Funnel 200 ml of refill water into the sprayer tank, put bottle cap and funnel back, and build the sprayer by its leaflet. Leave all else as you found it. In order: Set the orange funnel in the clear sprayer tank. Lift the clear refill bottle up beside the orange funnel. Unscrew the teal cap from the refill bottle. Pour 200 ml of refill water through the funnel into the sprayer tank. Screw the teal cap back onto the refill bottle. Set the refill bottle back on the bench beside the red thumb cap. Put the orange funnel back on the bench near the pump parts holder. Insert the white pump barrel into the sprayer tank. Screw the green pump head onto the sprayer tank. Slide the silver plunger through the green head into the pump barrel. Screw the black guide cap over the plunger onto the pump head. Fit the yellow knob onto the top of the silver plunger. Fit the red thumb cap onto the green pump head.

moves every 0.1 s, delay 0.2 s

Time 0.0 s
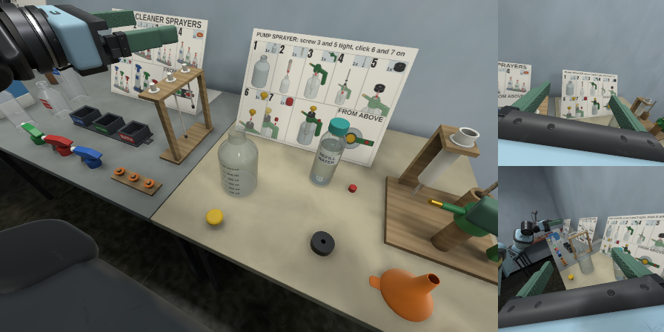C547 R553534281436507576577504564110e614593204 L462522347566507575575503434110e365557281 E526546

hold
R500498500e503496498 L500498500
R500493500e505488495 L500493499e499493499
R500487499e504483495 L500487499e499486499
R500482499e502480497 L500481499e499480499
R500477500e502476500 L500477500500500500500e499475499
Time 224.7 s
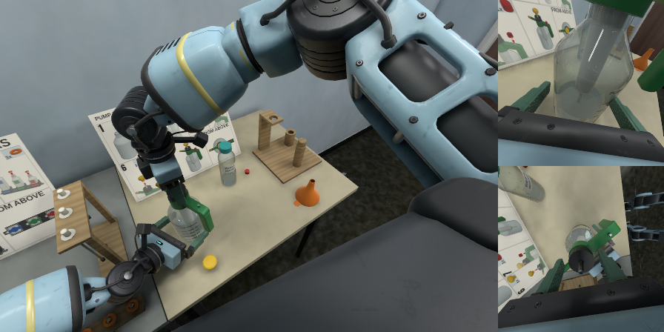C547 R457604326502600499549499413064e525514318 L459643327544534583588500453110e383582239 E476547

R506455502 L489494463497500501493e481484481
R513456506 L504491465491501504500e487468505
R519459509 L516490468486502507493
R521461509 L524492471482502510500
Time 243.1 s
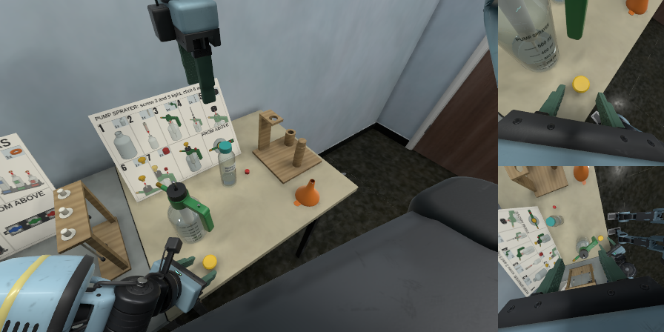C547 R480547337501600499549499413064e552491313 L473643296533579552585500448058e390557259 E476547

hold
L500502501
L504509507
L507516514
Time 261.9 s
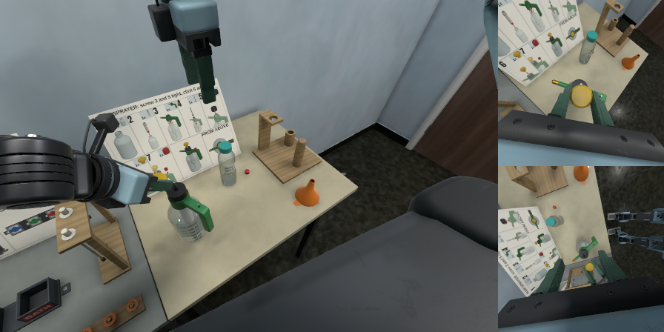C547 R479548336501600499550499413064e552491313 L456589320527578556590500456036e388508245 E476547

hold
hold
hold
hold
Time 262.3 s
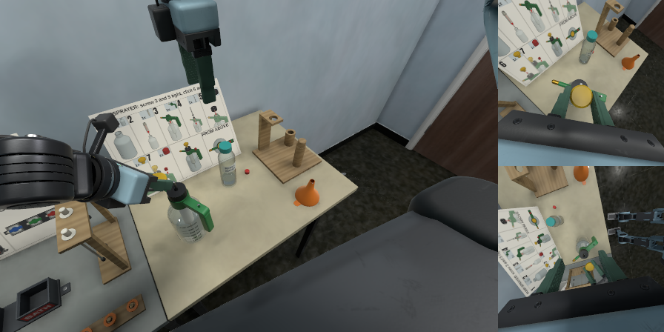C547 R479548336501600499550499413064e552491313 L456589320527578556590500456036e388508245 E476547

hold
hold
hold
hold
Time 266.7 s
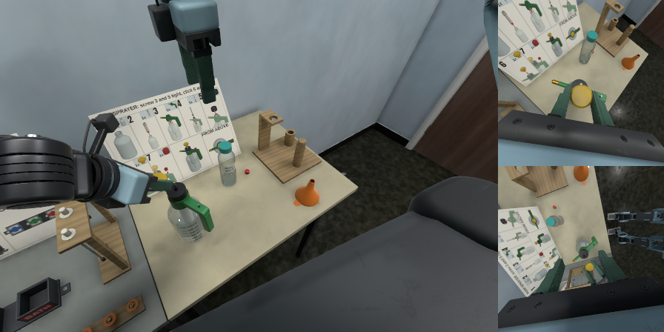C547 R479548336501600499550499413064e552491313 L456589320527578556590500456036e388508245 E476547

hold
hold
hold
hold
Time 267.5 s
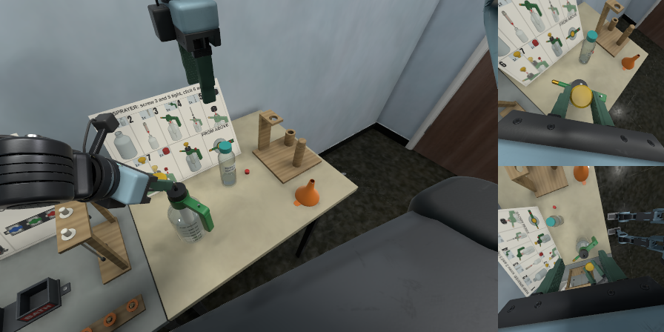C547 R479548336501600499550499413064e552491313 L456589320527578556590500456036e388508245 E476547

hold
hold
hold
hold
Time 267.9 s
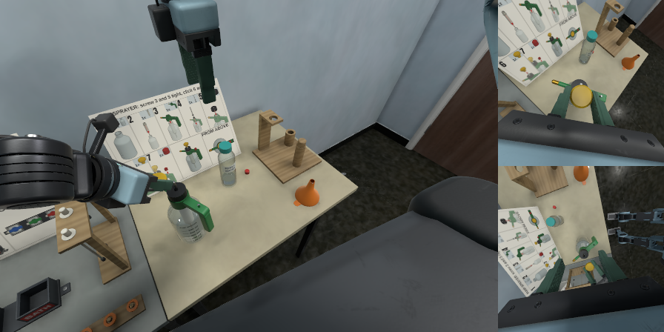C547 R479548336501600499550499413064e552491313 L456589320527578556590500456036e388508245 E476547

hold
hold
hold
hold
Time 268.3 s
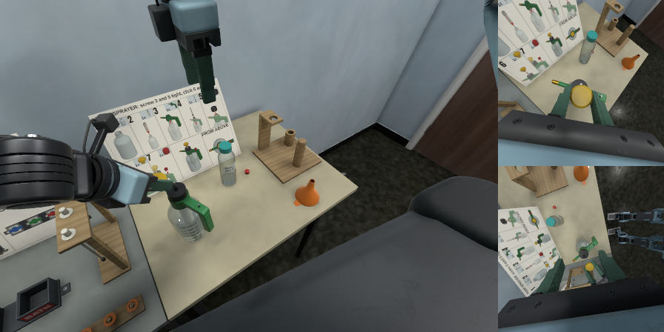C547 R479548336501600499550499413064e552491313 L456589320527578556590500456036e388508245 E476547

hold
hold
hold
hold
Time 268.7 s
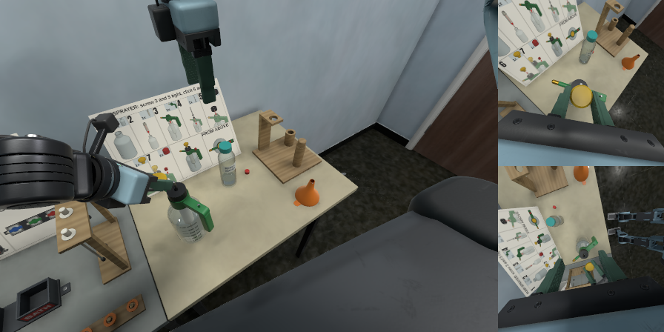C547 R479548336501600499550499413064e552491313 L456589320527578556590500456036e388508245 E476547

hold
hold
hold
hold
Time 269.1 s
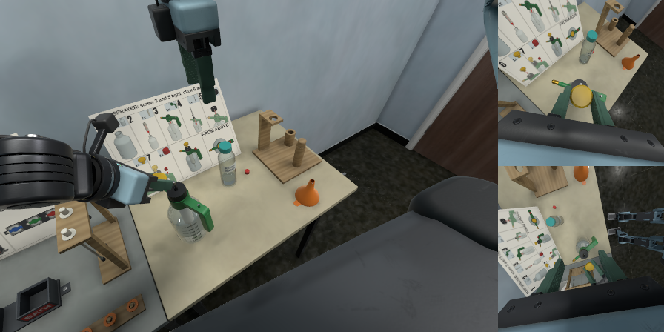C547 R479548336501600499550499413064e552491313 L456589320527578556590500456036e388508245 E476547

hold
hold
hold
hold
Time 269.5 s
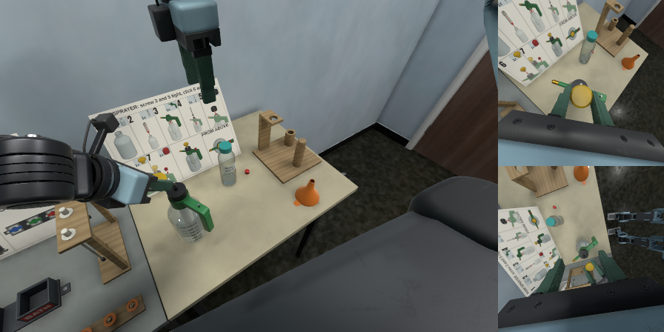C547 R479548336501600499550499413064e552491313 L456589320527578556590500456036e388508245 E476547

hold
hold
hold
L504503510
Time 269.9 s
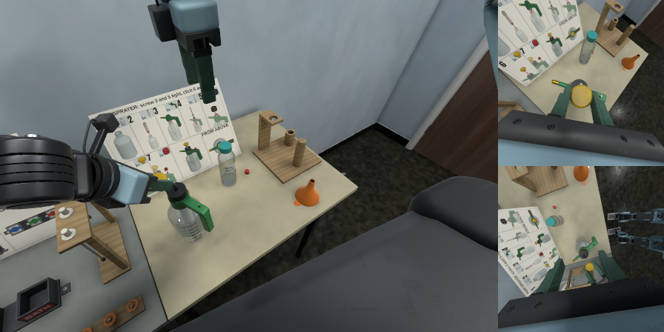C547 R479548336501600499550499413064e552491313 L456589320527578556590500456036e388508245 E476547

L508506519
L509510518499500501500
L506512512
L502513505
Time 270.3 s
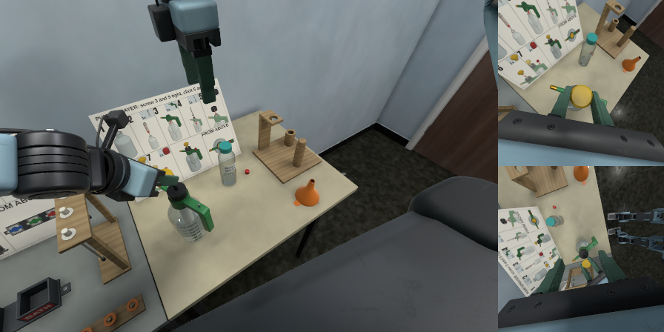C547 R480548336501600499550498413064e552491313 L459593326527579555590500456036e393510251 E476547

L500513501
L499511500
L500510500
L500510500
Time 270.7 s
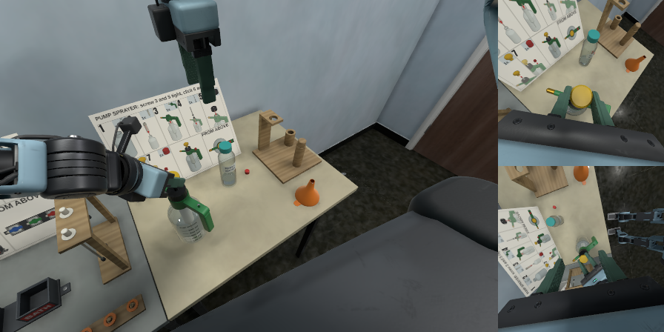C547 R479548336501600499550499413064e552491313 L459597327527579555590500456036e393514253 E476547

L499513500
hold
hold
L499508500
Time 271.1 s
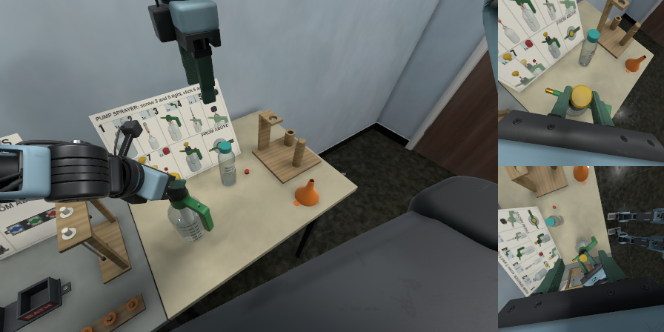C548 R480547336501600499549499413064e552490312 L459597327527578556590500455036e392515254 E476547

L499503500
L499499501
L500496501
hold
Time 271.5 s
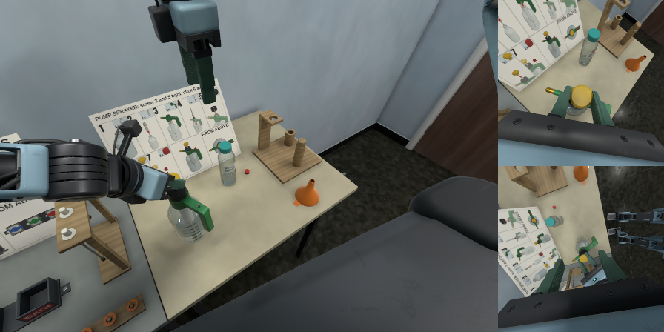C547 R479548336501600499550498413064e552491313 L459597327527579555590500456036e393514253 E476547

L500497500
hold
hold
hold
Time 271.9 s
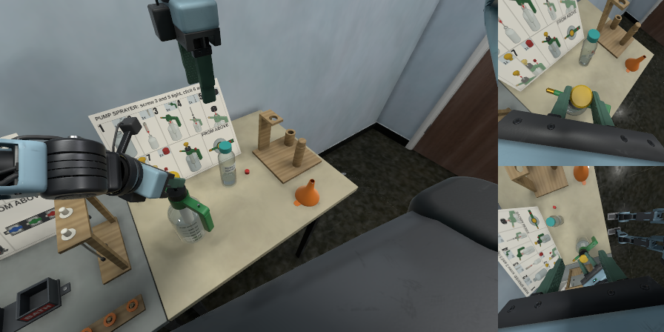C547 R479548336501600499550499413064e552491313 L459596327527579555590500456036e393513253 E476547

hold
hold
hold
hold
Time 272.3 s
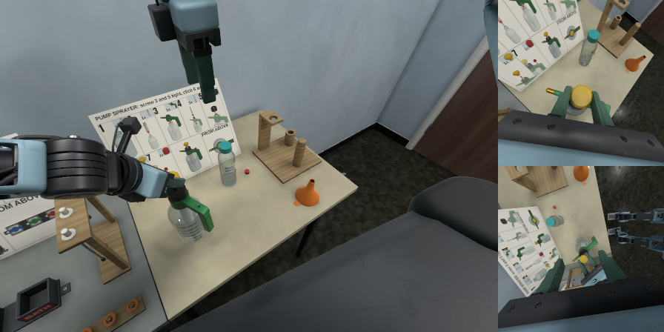C547 R479548336501600499550499413064e552491313 L459596327527579555590500456036e393513253 E476547

hold
hold
hold
hold
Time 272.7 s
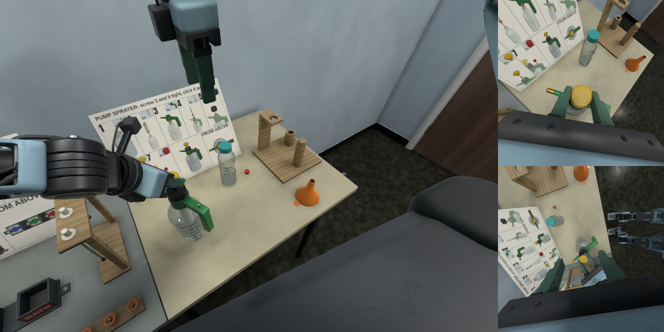C547 R479548336501600499550499413064e552491313 L459596327527579555590500456036e393513253 E476547

hold
hold
hold
hold
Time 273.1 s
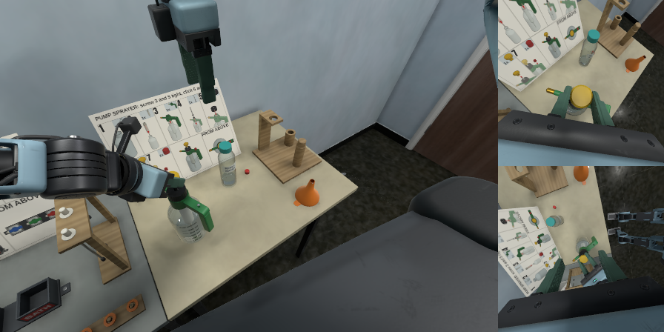C547 R479548336501600499550499413064e552491313 L459596327527579555590500456036e393513253 E476547

hold
hold
hold
hold
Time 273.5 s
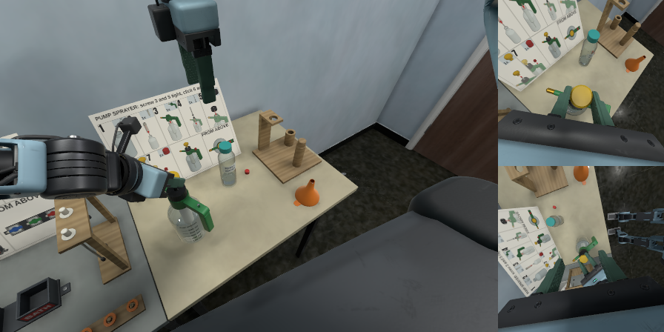C547 R479548336501600499550499413064e552491313 L459596327527579555590500456036e393513253 E476547

hold
hold
hold
hold
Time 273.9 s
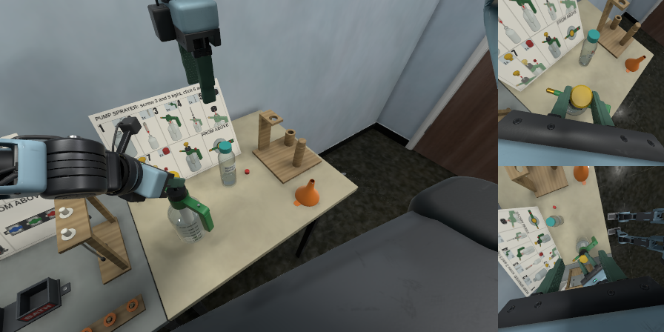C547 R479548336501600499550499413064e552491313 L459596327527579555590500456036e393513253 E476547

hold
hold
hold
hold
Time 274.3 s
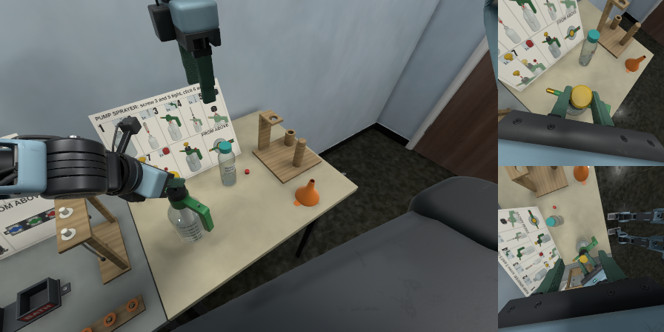C547 R479548336501600499550499413064e552491313 L459596327527579555590500456036e393513253 E476547

hold
hold
hold
hold
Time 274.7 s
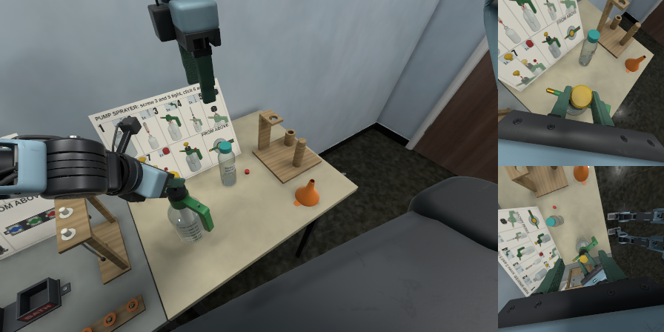C547 R479548336501600499550499413064e552491313 L459596327527579555590500456036e393513253 E476547

hold
hold
hold
hold
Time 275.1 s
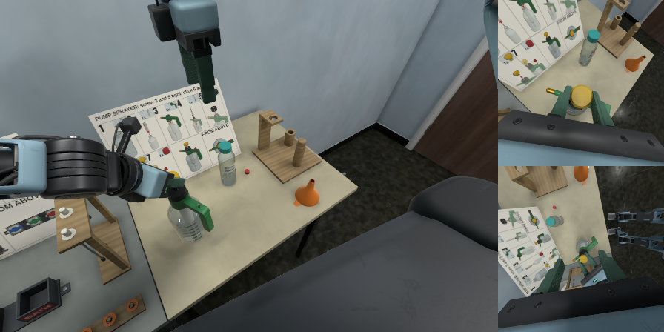C547 R479548336501600499550499413064e552491313 L459596327527579555590500456036e393513253 E476547

hold
hold
hold
hold
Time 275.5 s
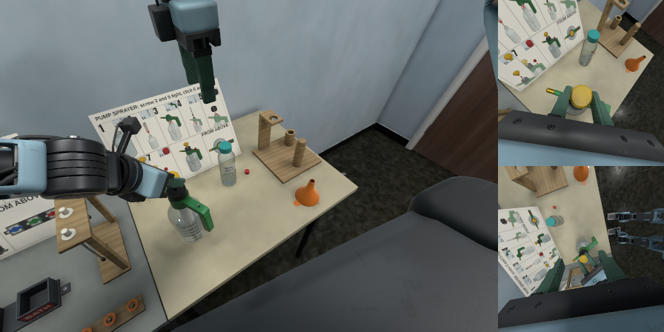C547 R479548336501600499550499413064e552491313 L459596327527579555590500456036e393513253 E476547

hold
hold
hold
hold
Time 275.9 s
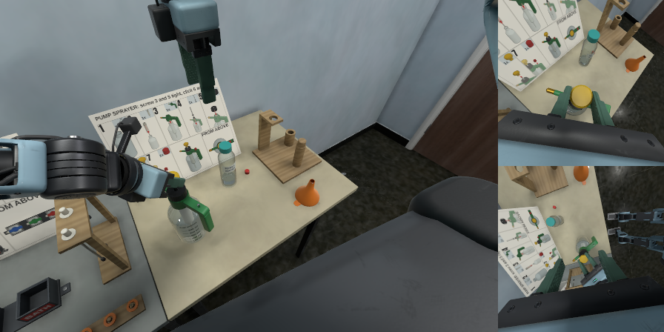C547 R479548336501600499550499413064e552491313 L459596327527579555590500456036e393513253 E476547

hold
hold
hold
hold
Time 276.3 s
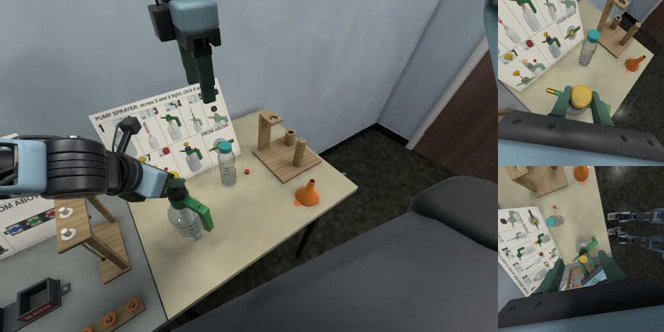C547 R479548336501600499550499413064e552491313 L459596327527579555590500456036e393513253 E476547

hold
hold
hold
hold
